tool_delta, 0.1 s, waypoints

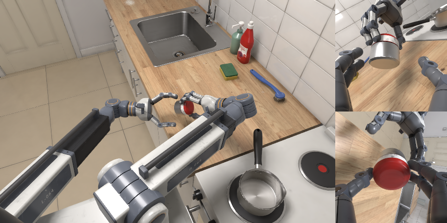R 53 726 653, -71 53 47, -43 -85 31, 54, tips 0 -36 145, 12 34 146, -12 35 146. L -6 743 655, 99 -3 -11, -7 56 -82, 94, tips 0 56 146, 12 -55 147, -12 -55 147. Camera 1755, -3 75 66, 100 4 0

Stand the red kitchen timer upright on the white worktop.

R475509514512498491485t500523494i500482496m500482496 L503503460500500499515t500507500i500492500m500492500
